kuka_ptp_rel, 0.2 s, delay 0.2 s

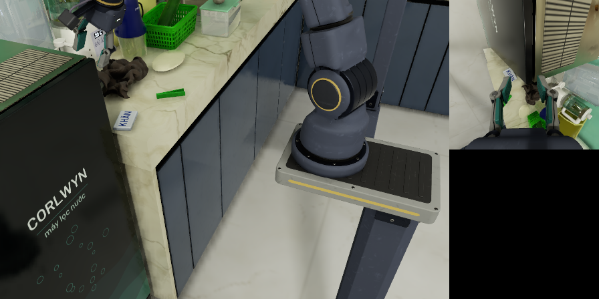R joints 24 22 25 101 -16 31 -80, 624 -28 1087, 47 0 -88, 88 -1 47, 50. Camera 66 569 1440, 31 -71 -63, -92 -39 -1

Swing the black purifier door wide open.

PTP_REL {A1 -0.55, A2 0.32, A3 -0.39, A4 0.31, A5 -0.42, A6 -0.63, A7 0.57}
